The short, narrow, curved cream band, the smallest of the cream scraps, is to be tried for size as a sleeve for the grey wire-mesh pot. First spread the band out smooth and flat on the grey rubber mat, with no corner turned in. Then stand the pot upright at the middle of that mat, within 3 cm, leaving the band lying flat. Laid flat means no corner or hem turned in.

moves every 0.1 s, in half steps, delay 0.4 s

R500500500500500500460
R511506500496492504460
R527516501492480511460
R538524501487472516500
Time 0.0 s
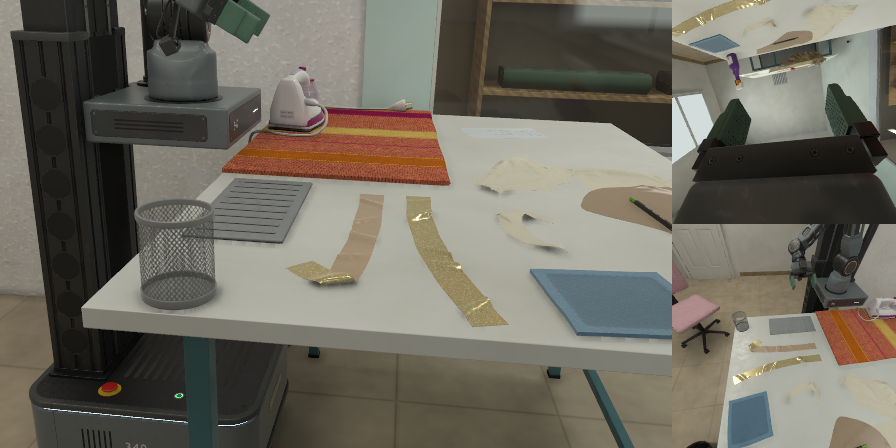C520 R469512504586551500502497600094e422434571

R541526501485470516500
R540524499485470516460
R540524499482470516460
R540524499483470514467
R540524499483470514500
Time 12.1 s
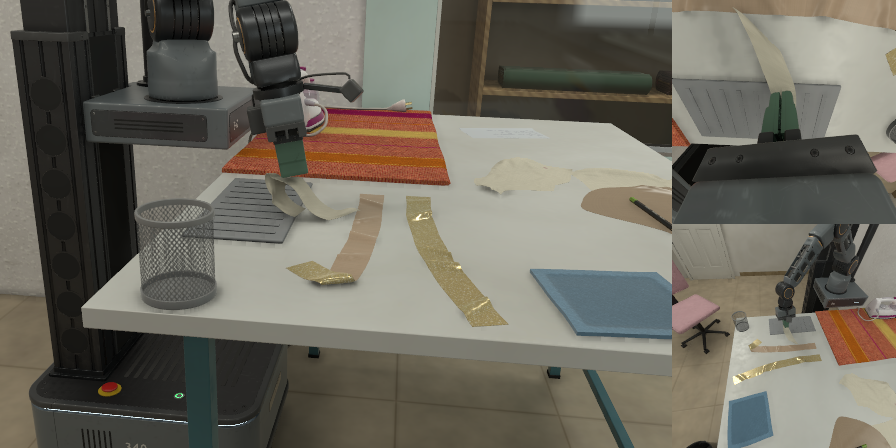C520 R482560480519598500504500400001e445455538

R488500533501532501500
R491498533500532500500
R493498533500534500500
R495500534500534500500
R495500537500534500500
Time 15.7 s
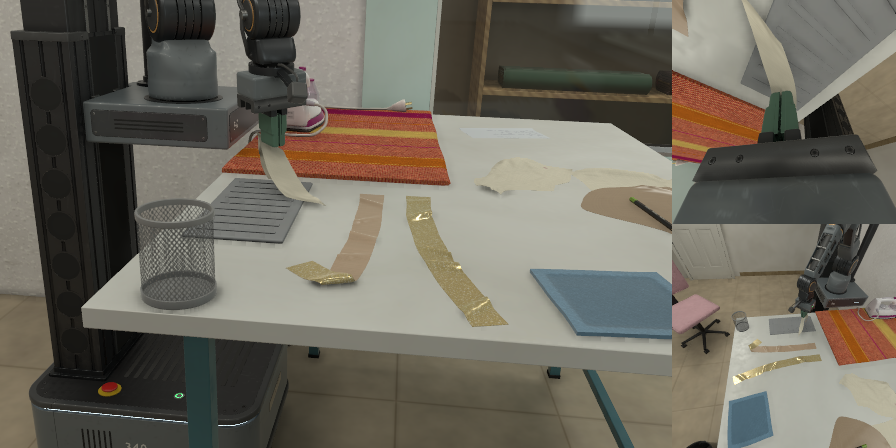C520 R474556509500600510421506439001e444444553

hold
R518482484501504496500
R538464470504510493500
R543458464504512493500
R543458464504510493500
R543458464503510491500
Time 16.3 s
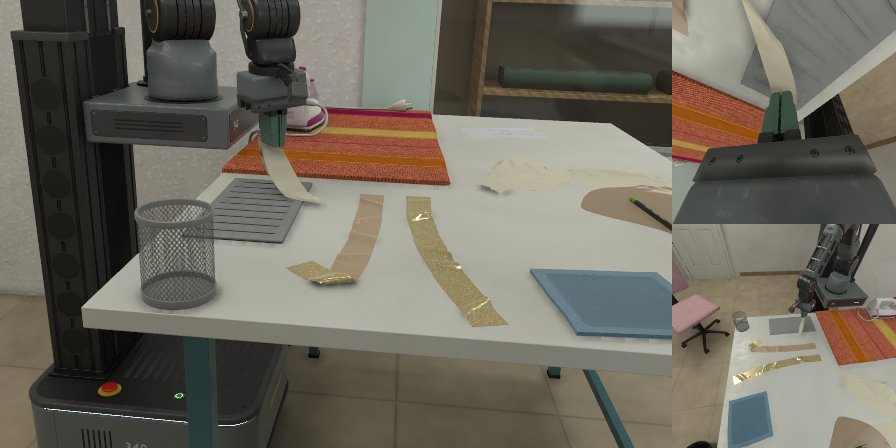C520 R475554508502599510420507440001e444444553

R541460464503510491500
R532466459501508496500
R519474449500504500500
R505484441496498507500
R495492434493494510500
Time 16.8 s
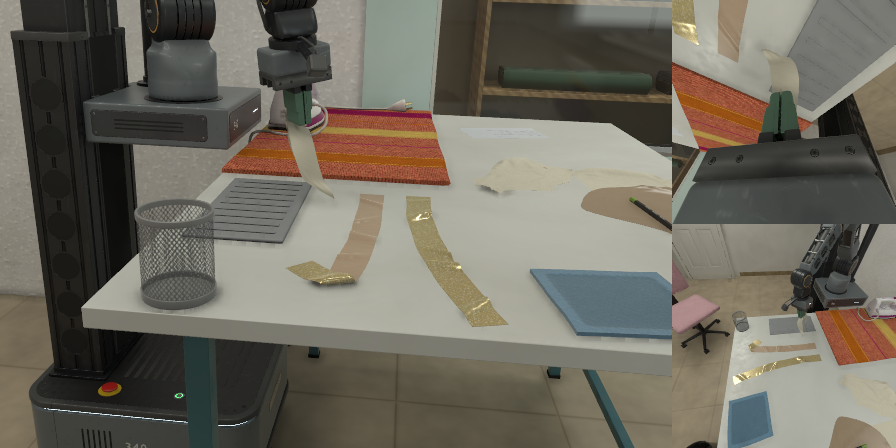C520 R487543498510599513415515449001e445446551

R491496432492492511500
R486498434492492514500
R485502446495492514500
R483512463499492513500
R477528497503490511500
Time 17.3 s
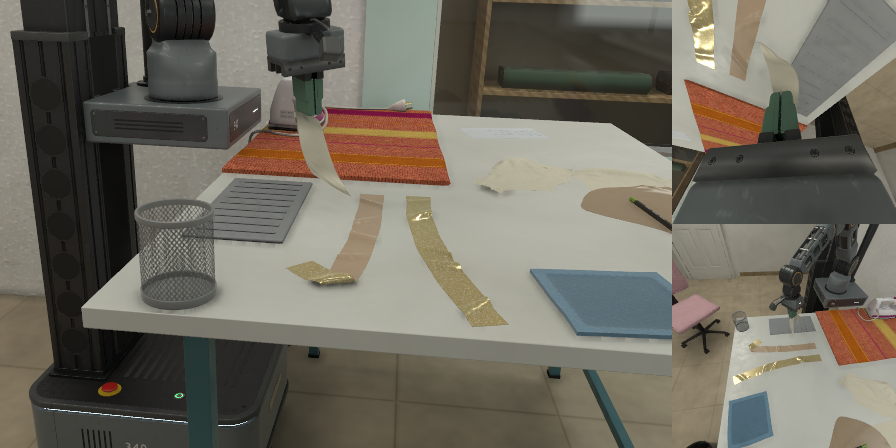C520 R488538482503600509415508447001e448452543

R471544527509488511500
R468550541510488513500
R469550543510488513500
R469548543513488513500
R469546540511488511500
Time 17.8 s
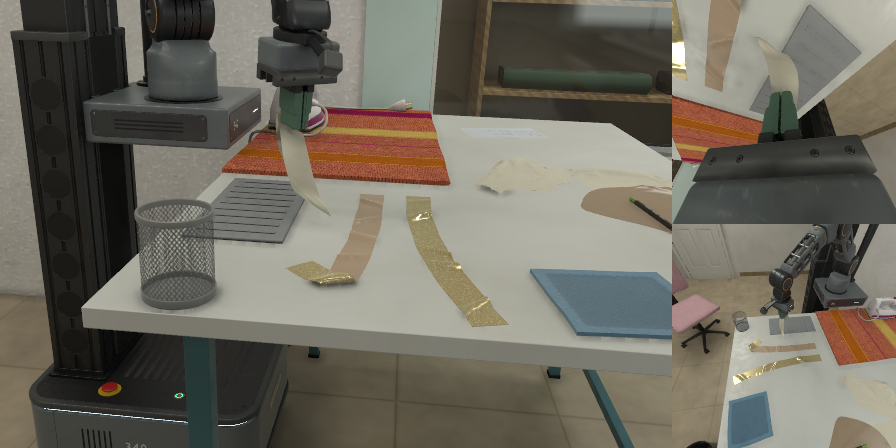C520 R482544476490599510420498440001e450458538

R481528526507494507500
R494508509
R500500500
hold
hold
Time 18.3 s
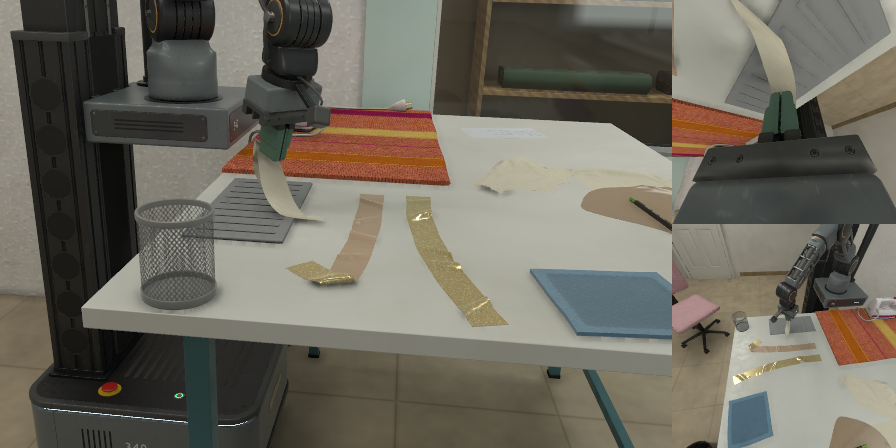C520 R475556486479596518427497432001e451459537

hold
hold
hold
hold
hold
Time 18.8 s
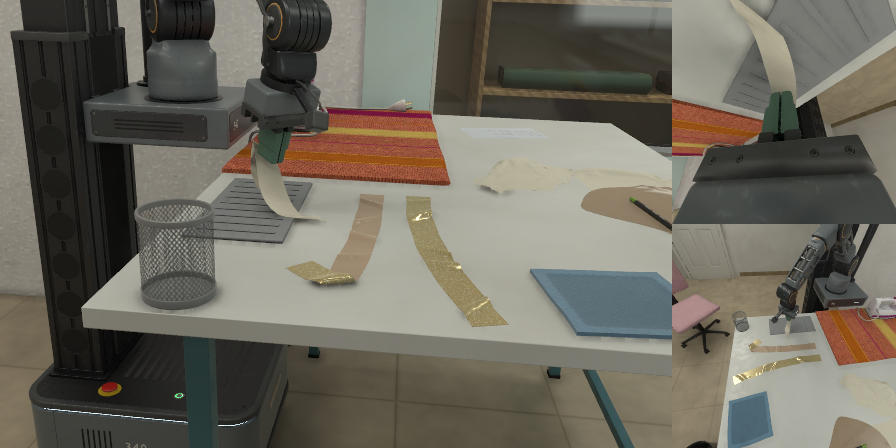C520 R475556486479596518427497432001e451459537

hold
hold
hold
hold
hold
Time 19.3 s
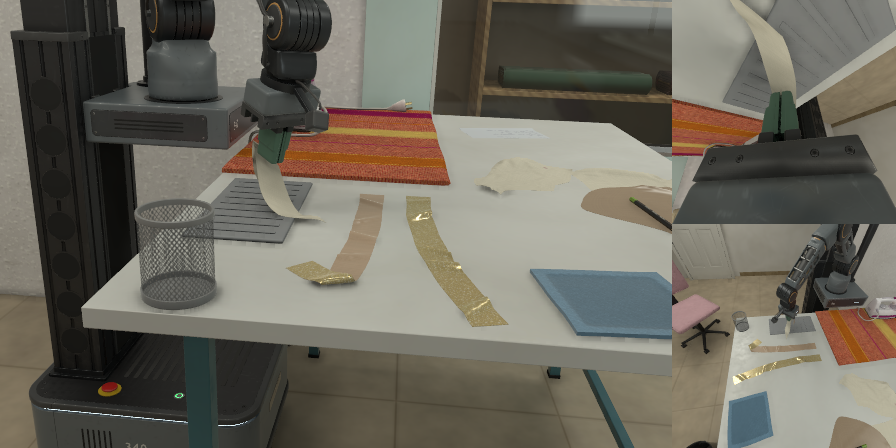C520 R475556486479596518427497432001e451459537

hold
hold
hold
hold
hold
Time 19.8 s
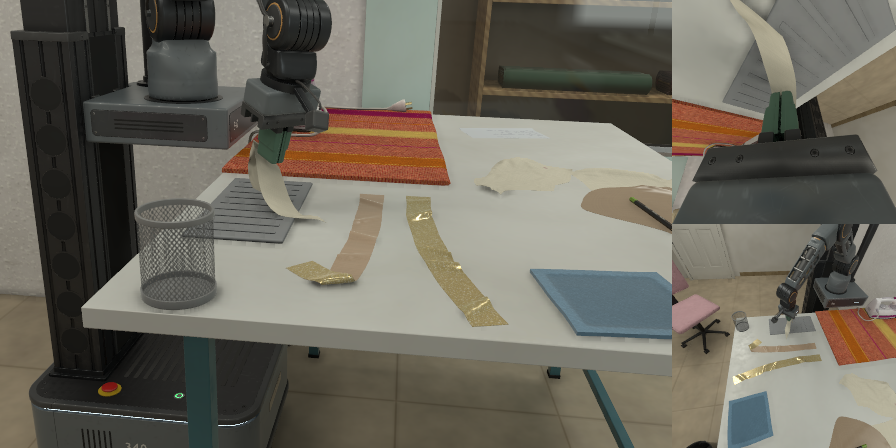C520 R475556486479596518427497432001e451459537

hold
hold
hold
hold
hold
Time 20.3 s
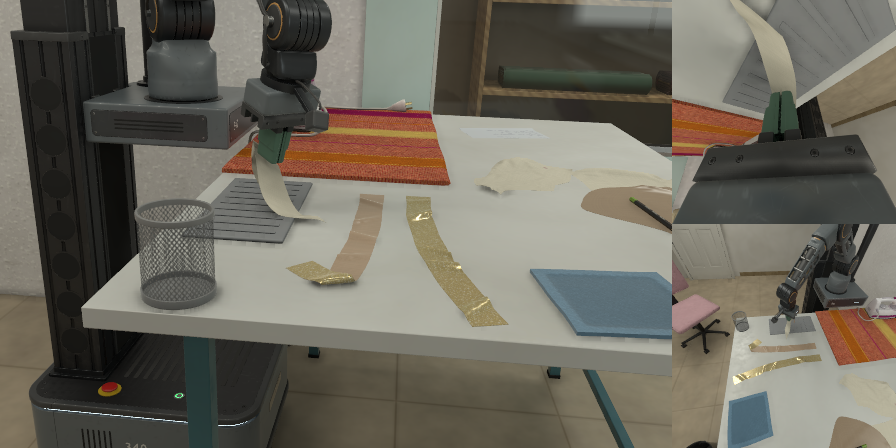C520 R475556486479596518427497432001e451459537

hold
hold
hold
hold
hold
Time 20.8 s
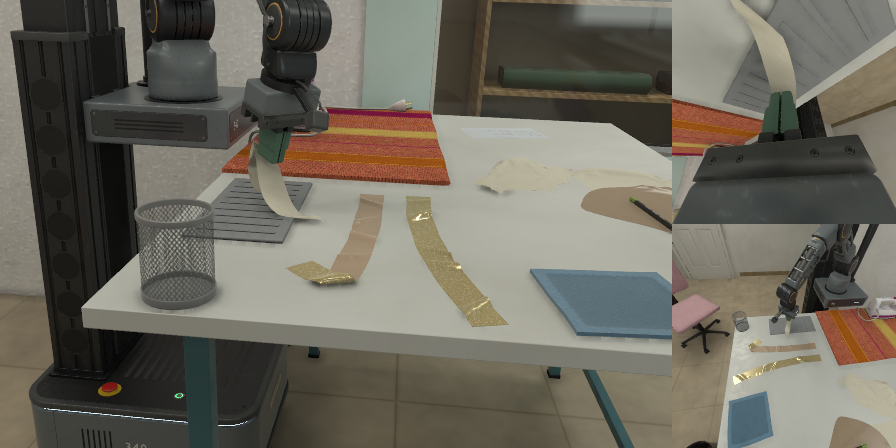C520 R475556486479596518427497432001e451459537

hold
hold
hold
hold
hold
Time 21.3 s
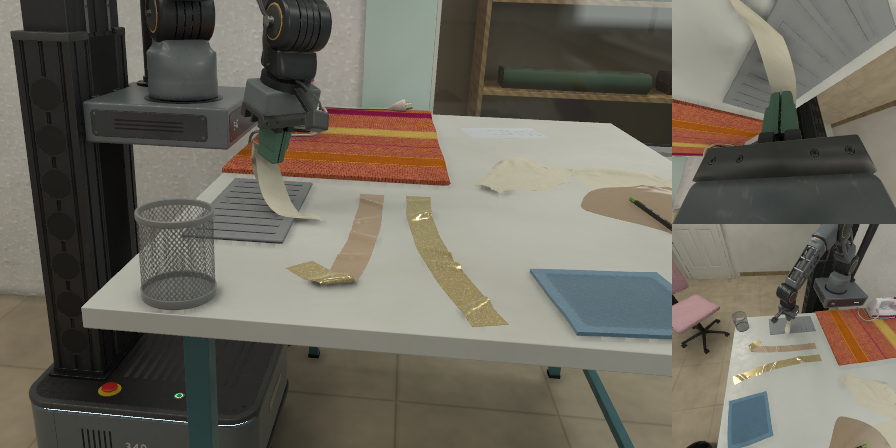C520 R475556486479596518427497432001e451459537

hold
hold
hold
hold
hold
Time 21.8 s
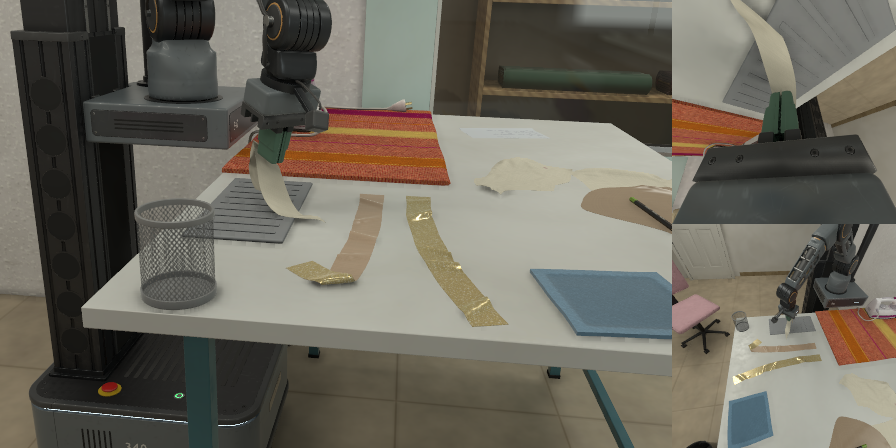C520 R475556486479596518427497432001e451459537

hold
hold
hold
R501500501501500501500
R506506503513506504500
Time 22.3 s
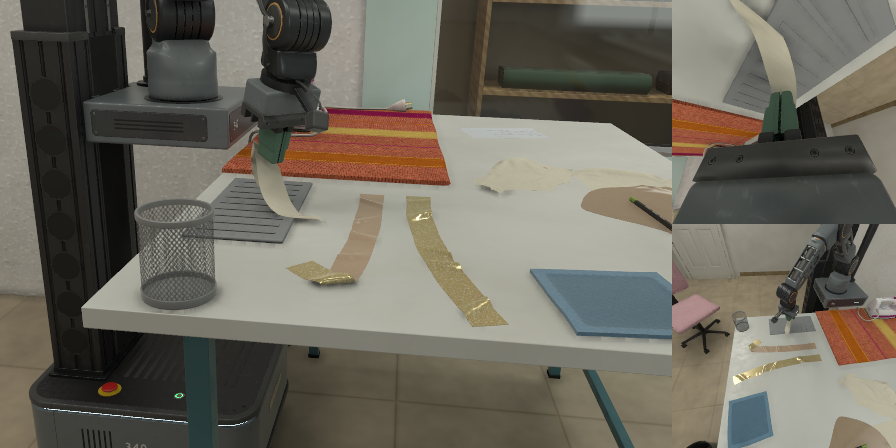C520 R475556486479596518427497432001e451459537

R510512504526512505500
R511514503530516507500
R513514504528518508500
R511514506528518508500
R511514506528520508500
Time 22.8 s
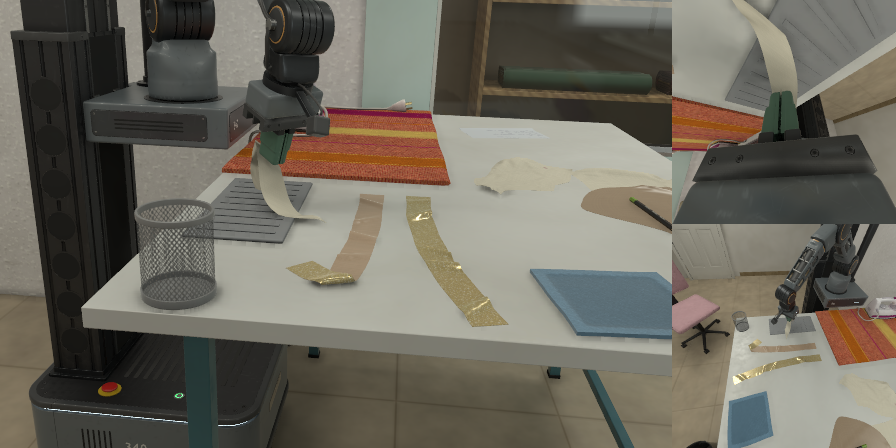C520 R476557487478593528424501436001e452463534

R511514506528520508500
R511514506527520510500
R511512500516526507500
R513508493503530506500
R514506491497534506500
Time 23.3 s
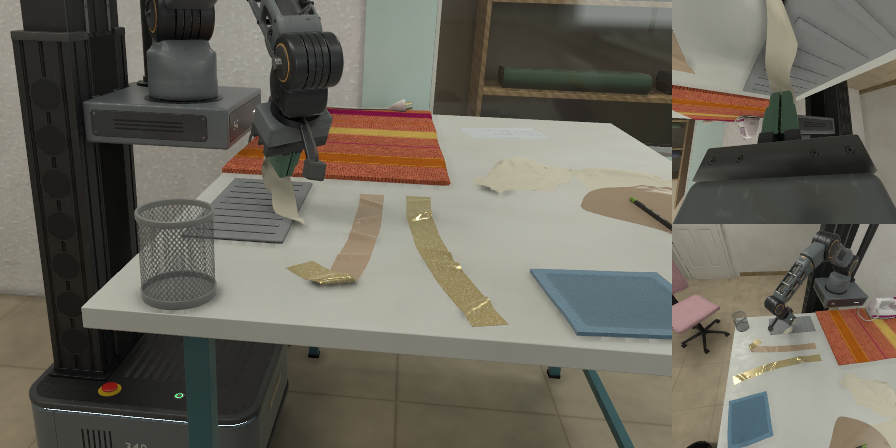C520 R479561488479580556413510452001e455479525

R515506490496536504500
R514506488496536504500
R514506488496534504500
R513506490497534506500
R513506490497534506500
